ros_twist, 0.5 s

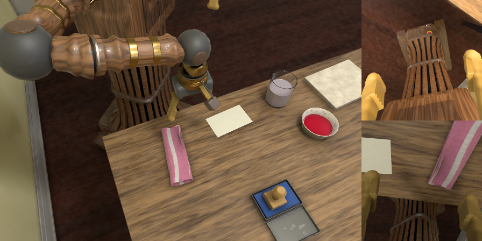R 392 -336 131, 0 1 -100, -78 -63 0, 100. L 361 -50 294, 0 0 -100, 0 -100 0, 100. Camera 546 -746 709, -24 52 -82, 92 38 -3

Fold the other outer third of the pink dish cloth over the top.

finished: true
